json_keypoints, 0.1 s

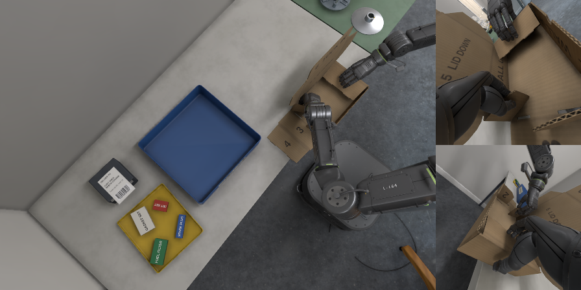R 399 -71 900, 17 10 -98, 23 96 14, 62, tips 12 3 105, 18 77 105, 4 77 105, -11 77 102, -23 78 90. L 464 130 886, 15 5 -99, -36 93 -1, 0, tips 13 -33 104, 17 -43 106, 4 -42 103, -11 -39 102, -21 -42 92. Base. Camera 438 705 1986, 17 -20 -96, -76 -65 1
{"right": {"points": [379.5, -83.2, 1017.6, 389.8, -110.6, 894.2, 409.0, -31.7, 905.5], "thumb": [12.3, 2.5, 104.6], "index": [17.8, 77.3, 104.9], "middle": [3.6, 76.9, 105.0], "ring": [-10.7, 77.0, 101.9], "little": [-23.3, 78.0, 90.4]}, "left": {"points": [445.8, 124.3, 1004.3, 460.3, 139.7, 885.8, 467.4, 121.0, 885.9], "thumb": [12.9, -32.8, 103.5], "index": [16.6, -42.9, 105.5], "middle": [4.3, -41.8, 103.1], "ring": [-10.8, -39.3, 101.8], "little": [-21.0, -42.1, 92.3]}, "base": [0.0, 0.0, 0.000]}

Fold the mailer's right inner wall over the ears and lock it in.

{"right": {"points": [380.6, -81.4, 1016.0, 390.7, -108.8, 893.0, 408.8, -32.0, 903.1], "thumb": [12.4, 4.5, 104.6], "index": [17.8, 73.3, 104.9], "middle": [3.5, 76.8, 105.5], "ring": [-10.7, 73.9, 101.9], "little": [-23.3, 73.5, 90.9]}, "left": {"points": [447.6, 123.1, 998.1, 459.5, 138.9, 879.3, 466.7, 119.8, 879.2], "thumb": [17.9, -60.8, 89.0], "index": [16.1, -26.2, 97.6], "middle": [4.3, -36.9, 100.9], "ring": [-9.2, -33.3, 98.8], "little": [-31.3, -40.4, 91.7]}}
